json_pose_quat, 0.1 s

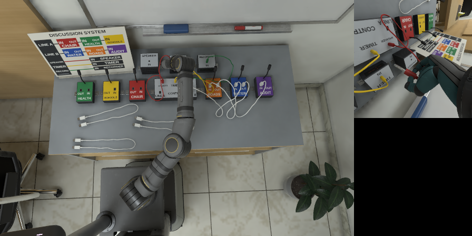R 648 -165 195, 61 -27 -75, 3 95 -31, 2, tips 16 28 89, 15 47 91, 5 38 52. Base. Camera 117 -148 1280, 23 -3 -97, -4 -100 2
{"arm": {"position": [0.648, -0.165, 0.195], "rotation": [0.321, -0.037, 0.933, -0.156], "gripper": 0.002, "thumb": [0.016, 0.028, 0.089], "index": [0.015, 0.047, 0.091], "middle": [0.005, 0.038, 0.052]}, "base": [0.000, 0.000, 0.000]}

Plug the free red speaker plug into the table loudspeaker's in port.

{"arm": {"position": [0.691, -0.118, 0.181], "rotation": [0.382, 0.037, 0.912, -0.146], "gripper": 0.000, "thumb": [0.018, 0.043, 0.082], "index": [0.019, 0.033, 0.082]}}
